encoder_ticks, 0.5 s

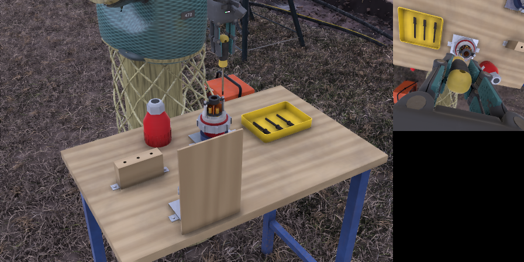R joints 121 46 73 119 -69 -85 77, 616 -137 326, 1 0 -100, -15 -99 0, 31. Torso joints 727. Base. Camera 1723 -943 913, -71 45 -54, 55 84 -2
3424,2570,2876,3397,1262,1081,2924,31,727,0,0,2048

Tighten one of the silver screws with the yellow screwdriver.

3370,2581,2941,3395,1244,1049,2261,22,728,0,0,2048
